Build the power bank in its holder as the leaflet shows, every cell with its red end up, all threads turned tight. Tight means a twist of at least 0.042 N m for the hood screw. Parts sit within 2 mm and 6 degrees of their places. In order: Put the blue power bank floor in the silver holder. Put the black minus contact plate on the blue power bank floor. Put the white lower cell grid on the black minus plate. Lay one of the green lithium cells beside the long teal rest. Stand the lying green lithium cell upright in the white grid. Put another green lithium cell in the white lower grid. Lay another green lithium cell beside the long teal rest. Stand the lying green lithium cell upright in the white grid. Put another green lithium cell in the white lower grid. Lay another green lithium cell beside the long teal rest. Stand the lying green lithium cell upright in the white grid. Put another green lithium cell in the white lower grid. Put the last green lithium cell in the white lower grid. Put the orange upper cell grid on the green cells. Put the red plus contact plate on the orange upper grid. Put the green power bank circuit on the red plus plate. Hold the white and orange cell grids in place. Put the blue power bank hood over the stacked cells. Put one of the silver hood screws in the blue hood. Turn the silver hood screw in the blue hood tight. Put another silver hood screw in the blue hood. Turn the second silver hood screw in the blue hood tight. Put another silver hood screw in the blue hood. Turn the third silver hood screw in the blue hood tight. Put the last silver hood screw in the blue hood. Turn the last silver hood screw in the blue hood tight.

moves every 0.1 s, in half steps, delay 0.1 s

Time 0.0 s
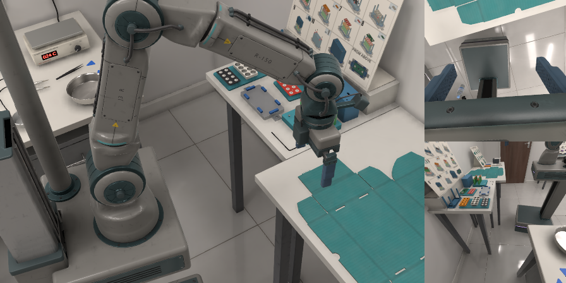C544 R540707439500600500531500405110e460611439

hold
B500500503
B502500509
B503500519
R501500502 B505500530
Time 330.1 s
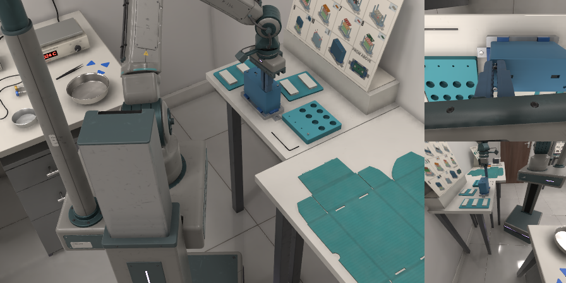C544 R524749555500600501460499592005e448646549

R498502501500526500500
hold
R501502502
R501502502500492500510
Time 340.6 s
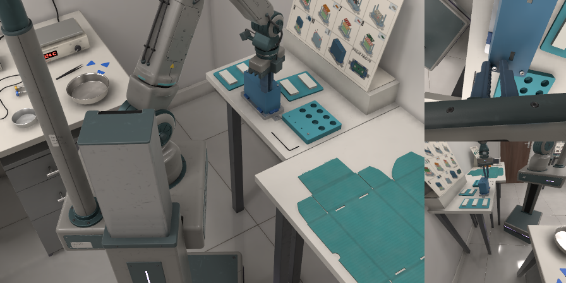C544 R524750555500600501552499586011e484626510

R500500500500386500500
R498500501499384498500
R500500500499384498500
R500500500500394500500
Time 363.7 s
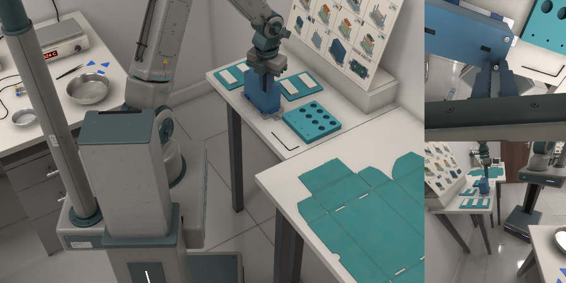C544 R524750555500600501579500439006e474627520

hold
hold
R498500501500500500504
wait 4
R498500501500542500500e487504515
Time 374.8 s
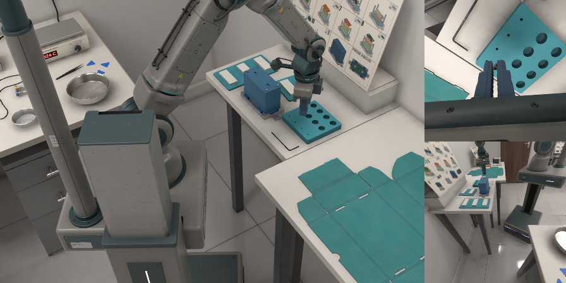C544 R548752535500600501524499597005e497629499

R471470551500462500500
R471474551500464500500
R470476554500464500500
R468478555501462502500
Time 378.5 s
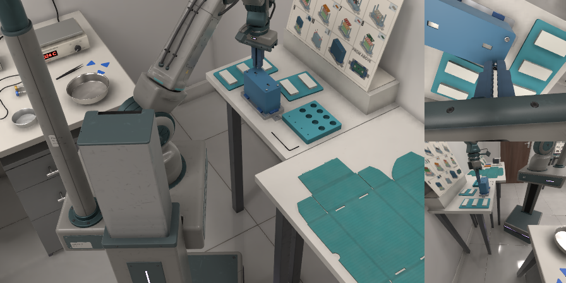C544 R519749584499600501417499555005e497637516

hold
hold
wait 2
R500494500
R500488500
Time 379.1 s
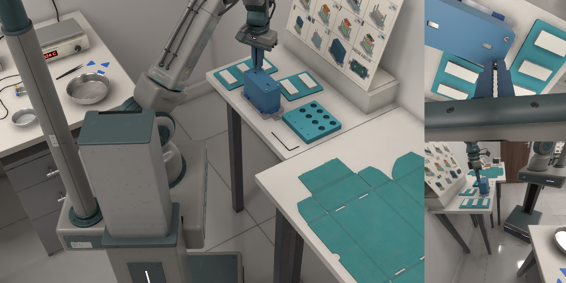C544 R519748584499600501417499555005e496636516

hold
hold
hold
hold
hold
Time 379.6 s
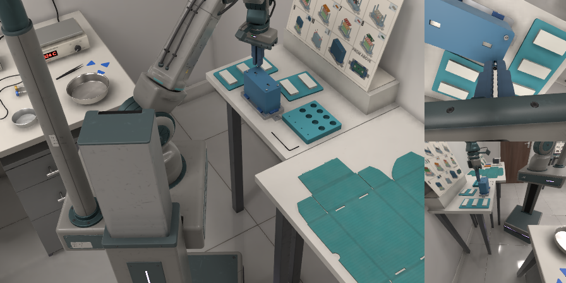C544 R519747584499600501417499555005e496636516

hold
R501500497
R501502497499500498500
R500504500
hold
R500502500
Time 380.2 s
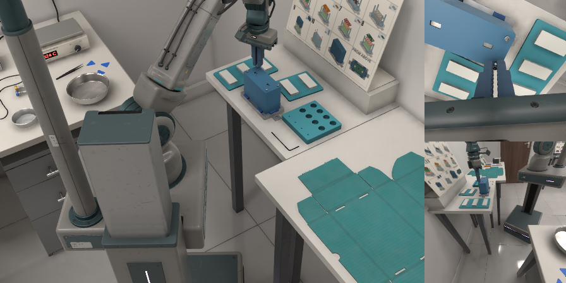C544 R519747584500600500417500555005e496636516

R500502500
R500502500
R500502500
R500504500
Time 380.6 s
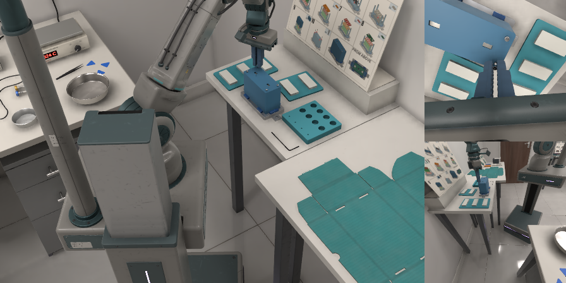C544 R519748584500600501417500555005e496636516

R500508500
R500508500
hold
hold
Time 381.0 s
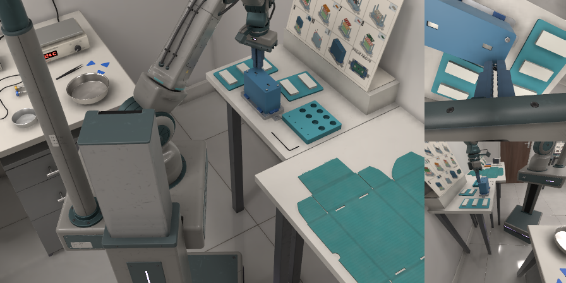C544 R519749584500600501417499555005e496637517

hold
R500498500500548500500
R500498500500594500500
R500498500500614500500
R500498500500614500500
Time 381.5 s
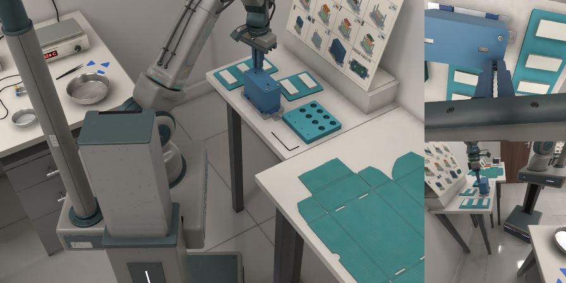C544 R519749584500600500448499585005e492636519

R500498500500614500500
R500498500500614500500
R500498500500616500500
R500498500500616500500
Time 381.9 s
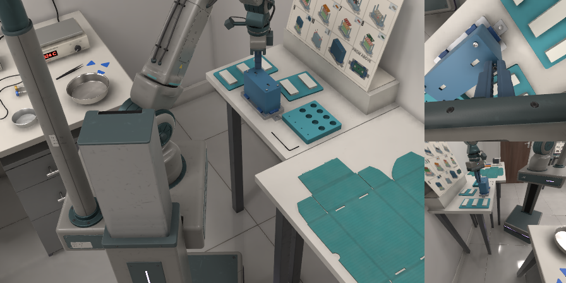C544 R519749584499600501528500596005e486634523

R500498500500614500500
R500498500500614500500
R500498500500614500500
R500498500500614500500
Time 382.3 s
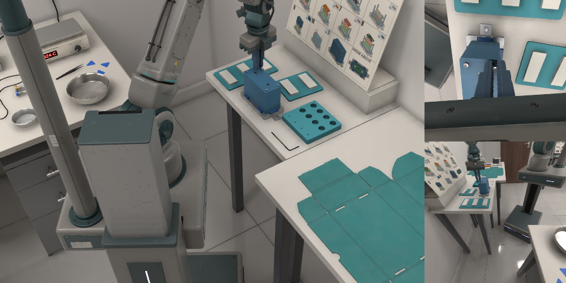C544 R519749584499600501590500543005e480634528

R500498500500616500500
R500498500501616502500
R500498500501614502500
R500498500500614500500
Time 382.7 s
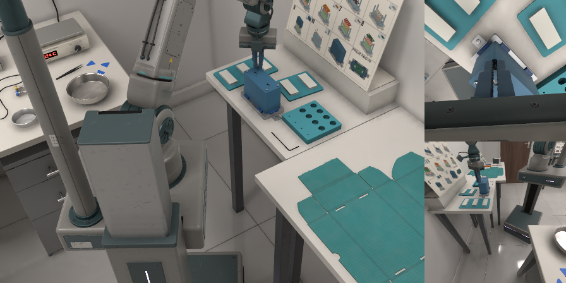C544 R519749584499600501593501462005e474635532

R500498500498614501500
R500498500500614500500
R500498500500616500500
R500498500500616500500
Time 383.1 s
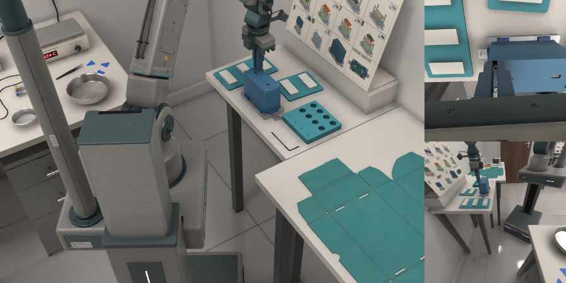C544 R519749584499600501534501406005e467636536

R500498500501614502500e464514528
R500498500500614500500
R500498500500614500500
R500498500500614500500
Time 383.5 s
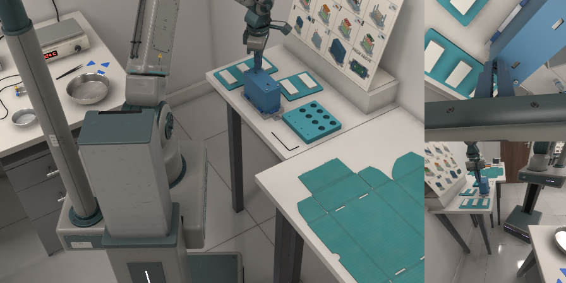C544 R519749584499600501453501412005e460640542

R500498500500616500500
R500498500500616500500
R500498500500614500500
R500498500500614500500
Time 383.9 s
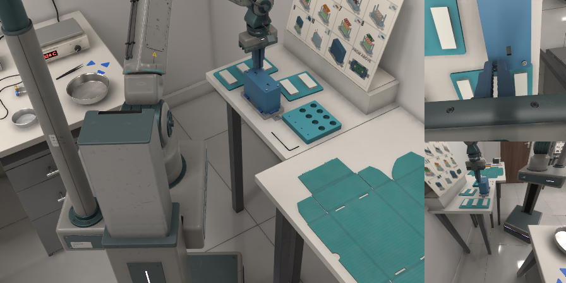C544 R519749584500600501403500476005e453644547

R500498500500616500500
R500498500500616500500
R500498500500614500500
R500498500500606500500
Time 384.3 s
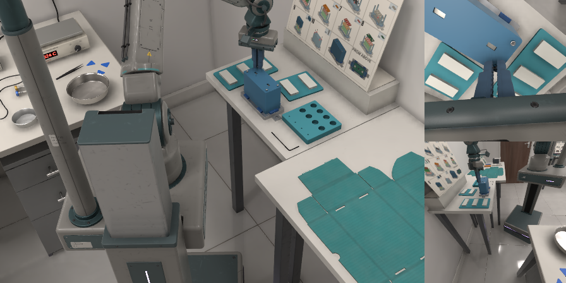C544 R519749584500600501417499556005e447650552

R500498500500568500500
R500498500500526500500
hold
hold
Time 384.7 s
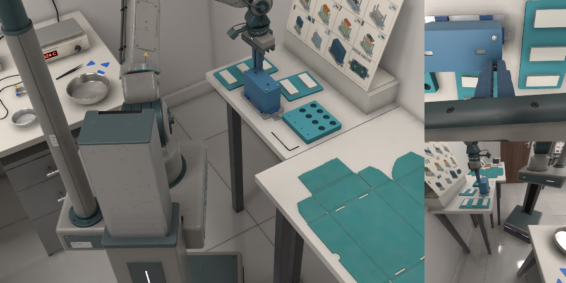C544 R519750584500600501446499584005e445652554

R500498500500454500510
R500498500500408500506
R500498500500386500500
R500498500500384500500e527474477
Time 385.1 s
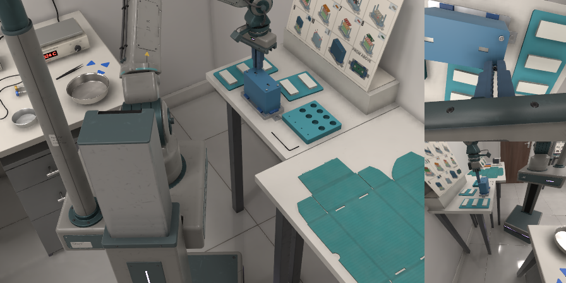C544 R519750584500600501416500555005e449648551

R500498500500384500500
R500500500500386500500
R500500500500386500500
R500500500500384500500
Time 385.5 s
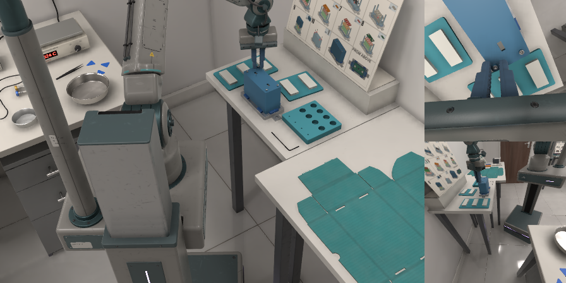C544 R519749584500600501403500474011e455643545

R500500500500384500500
R500500500500386500500
R499500498500386500500
R500500500500386500500
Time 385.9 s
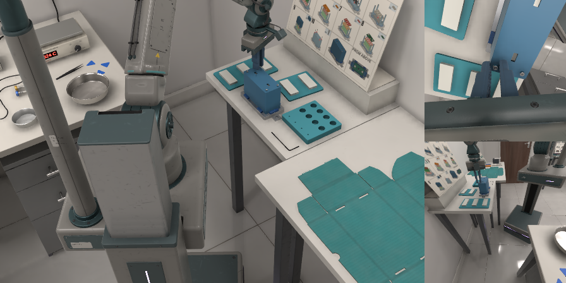C544 R519749584500600501454501411011e462639540

R499500498500384500500
R500500500500384500500
R500500500500386500500e526490481
R500498500500386500500
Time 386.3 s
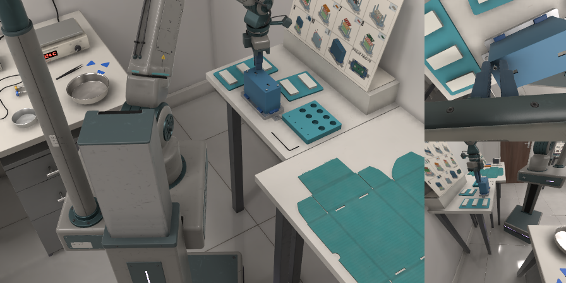C544 R519749584499600501536501407011e469636535

R500500500500386500500
R500500500500386500500
R500500500500384500500
R500500500500384500500
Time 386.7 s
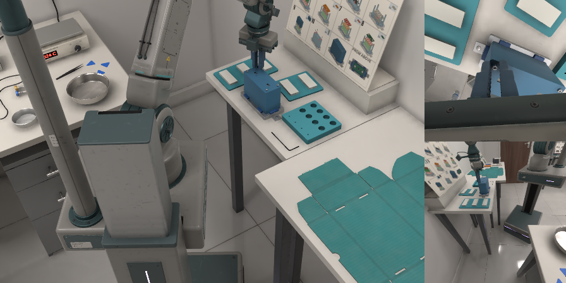C544 R519749584499600501593501464011e475635531

R500500500500386500500
R500500500500386500500
R500500500500386500500
R500500500502386499500
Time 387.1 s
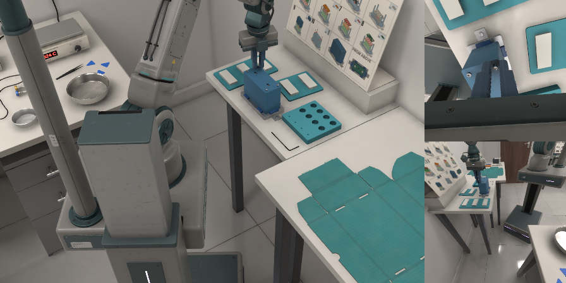C544 R519749584499600500589501545011e482634527

R500500500502386499500
R499500498499384498500
R499500498499384498500
R500500500500386500500
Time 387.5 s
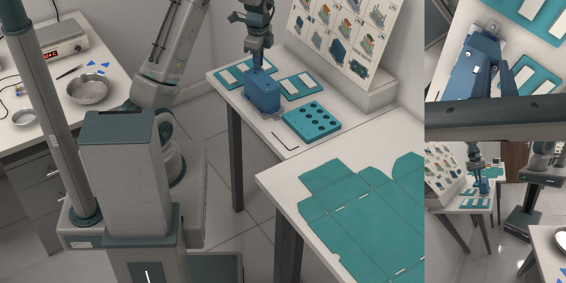C544 R519749584500600500526500597011e488635522

R500500500500386500500
R500500500500386500500
R500500500500386500500
R500500500500392500500
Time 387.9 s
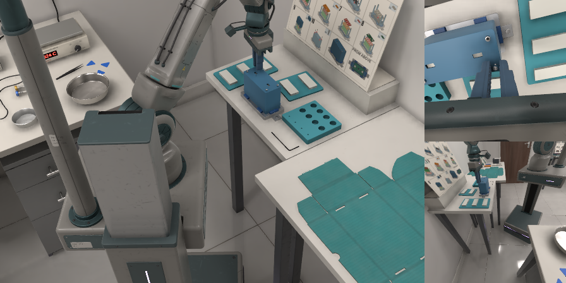C544 R519749584500600501446499584011e495636518

R500500500500432500500e513504490
R500500500500474500500
hold
R500500500
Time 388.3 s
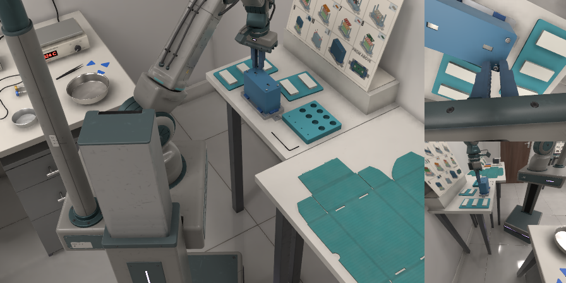C544 R519749584500600501417500555011e496637517

R500500500500508500489
R498500501500548500500
R500500500500590500500
R500500500500610500500
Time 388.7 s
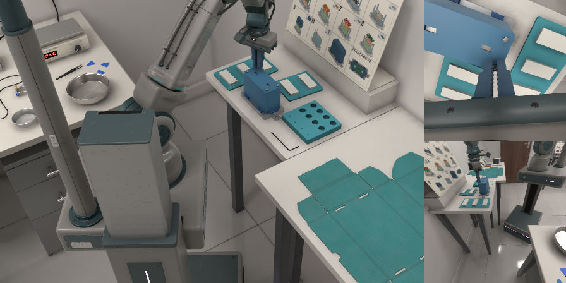C544 R519749584500600501431499573005e494636518

R500500500500614500500
R500500500502616499500
R500500500502616499500
R500500500500614500500
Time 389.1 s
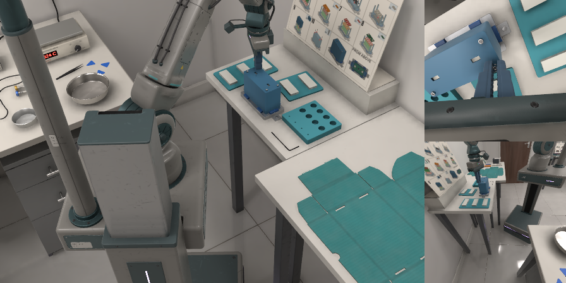C544 R519749584500600501508499600005e487635522

R500500500501614502500
R500500500500614500500
R500500500500614500500
R500500500500614500500
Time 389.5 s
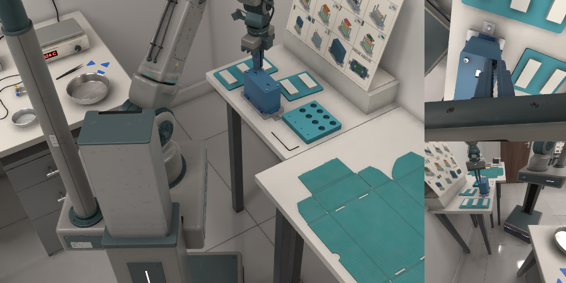C544 R519750584500600501579500561005e481634527

R500500500500616500500
R500500500500616500500
R500500500501614502500
R500500500501614502500
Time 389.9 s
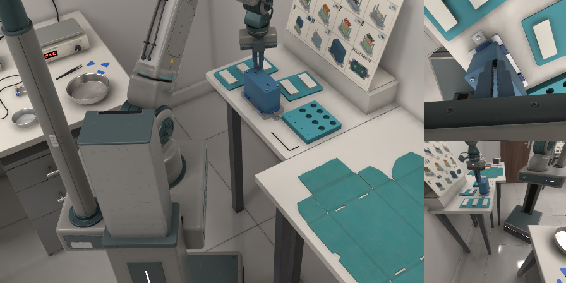C544 R519750584500600500598500482005e475635531

R500500500500614500500
R500500500500614500500
R500500500500616500500
R500502500500616500500e464512528
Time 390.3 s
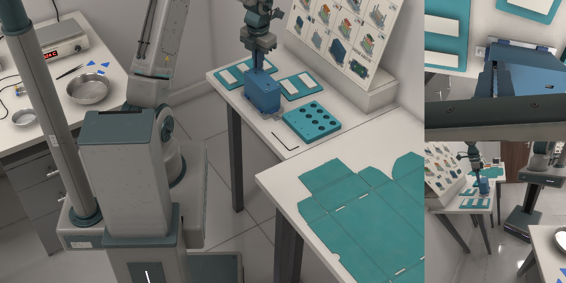C544 R519750584500600501553501415005e469636536

R500502500500614500500
R500502500500614500500
R500502500500614500500
R500502500500616500500
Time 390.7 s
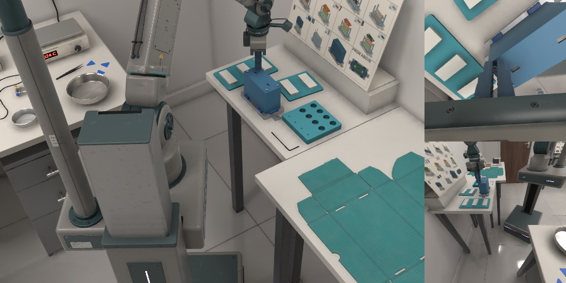C544 R519750584500600501473500404005e462639541

R500502500500616500500
R500502500500614500500
R500502500500614500500
R500502500500614500500
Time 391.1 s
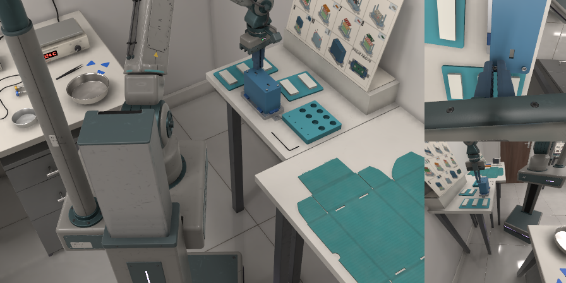C544 R519750584499600501410500456005e455643546

R500502500500616500500
R500502500500616500500
R500502500500614500500
R500502500500614500500
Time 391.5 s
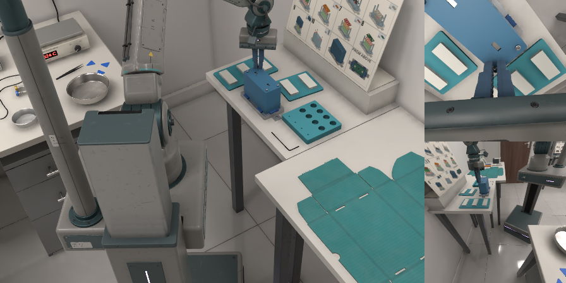C544 R519750584499600501407499537005e449648551

R500502500500608500500e470534525
R500502500500568500500
R500502500500526500500
hold
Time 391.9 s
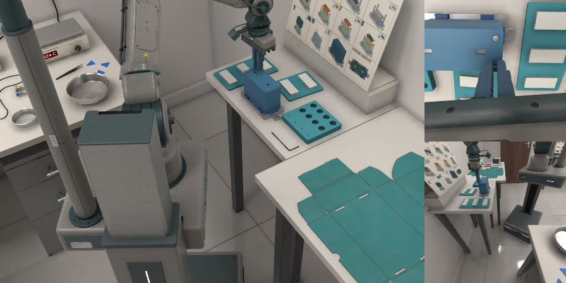C544 R519750584500600501446499584005e445653554

hold
R500502500500452500510
R500502500500406500506
R500502500500386500500
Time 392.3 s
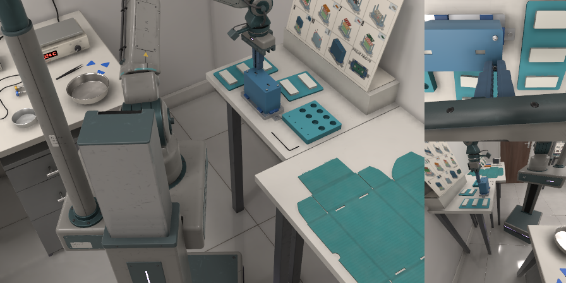C544 R519750584500600501429499570015e448650552

R500500500500386500500
R500500500500384500500
R500498500502384499500
R500498500502384499500
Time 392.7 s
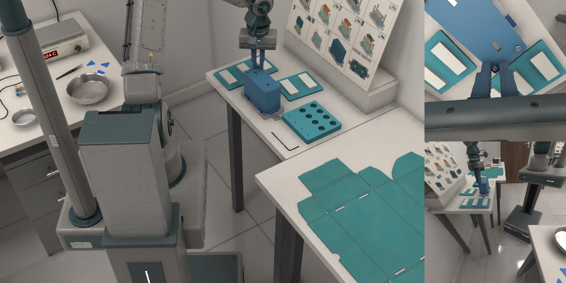C544 R519750584499600501400499494011e454644547

R499500498500386500500
R500500500499386498500e526484481
R500500500499386498500
R499500498500384500500
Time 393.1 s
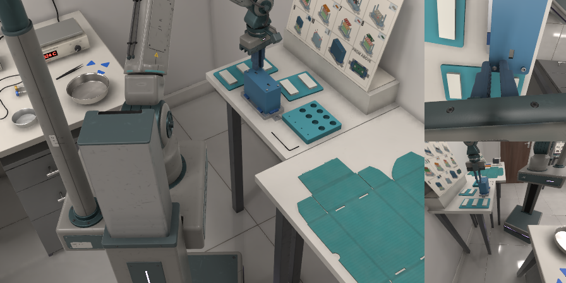C544 R519750584500600501437501422011e460640542

R502500499500384500500
R502500499500386500500
R498498501500386500500
R499500498500386500500
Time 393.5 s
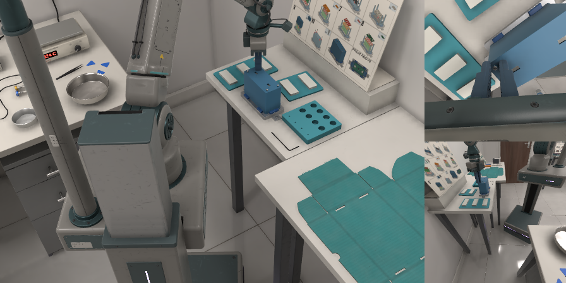C544 R519750584500600501515501401011e467637537

R502500499500384500500
R500500500499384498500
R498500501499386498500
R500500500500386500500
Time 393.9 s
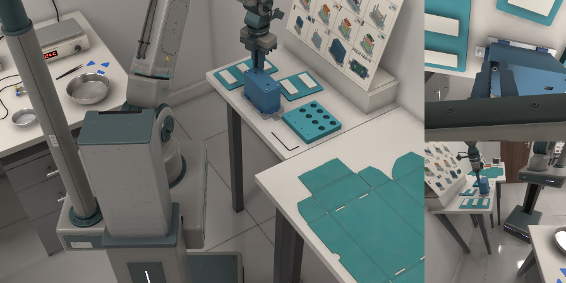C544 R519750584500600501584500446011e473635532

R500498500500386500500
R500498500500386500500
R500500500499386498500
R502502499499384498500
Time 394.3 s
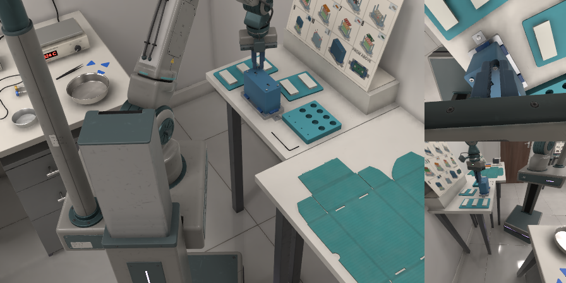C544 R519750584500600501597500525011e480634528

R500500500500384500500
R500500500498386501500e525502484
R500500500500386500500
R498500501500386500500
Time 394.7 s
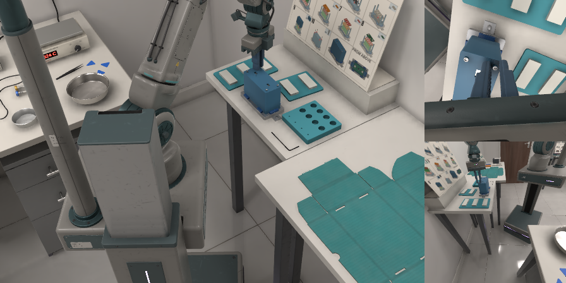C544 R519750584500600500546500589011e486635524

R500500500500386500500
R500500500499384498500
R500500500499384498500
R499500498500386500500
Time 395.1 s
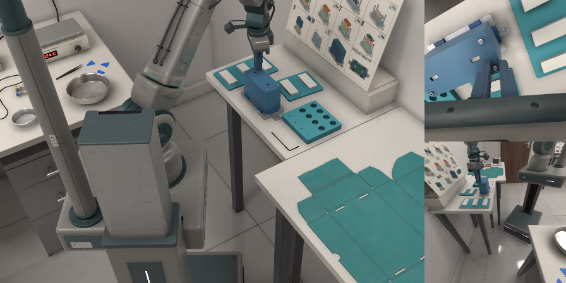C544 R519750584500600501464499593011e492636519

R500500500500394500500
R500500500500432500500
R500500500500474500500
hold
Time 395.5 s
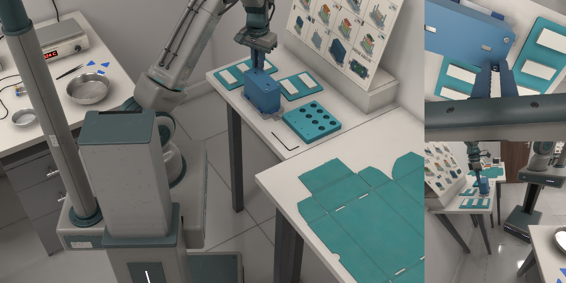C544 R519750584500600501417500556011e497637517

R500500500
R500500500500508500489
R500500500500546500500
R500500500501590502500
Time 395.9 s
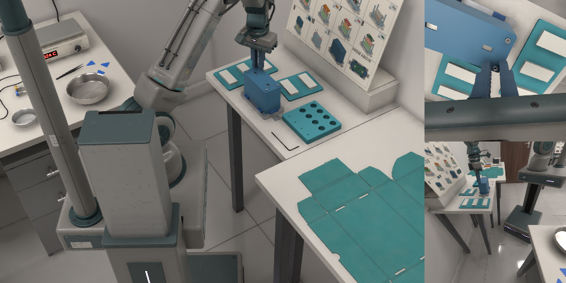C544 R519750584500600501420500560005e496637517

R500500500501612502500
R500500500500614500500
R500500500500614500500
R500500500500614500500
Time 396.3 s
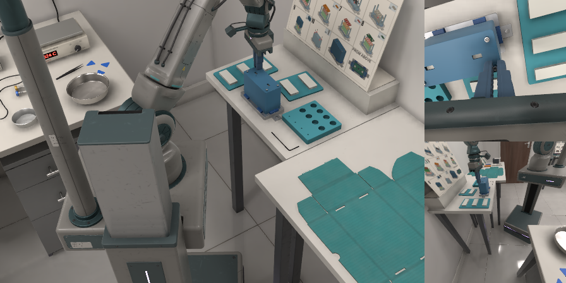C544 R519750584500600501486499599005e489635521

R500500500500616500500
R500500500500616500500
R500500500500614500500
R500500500500614500500
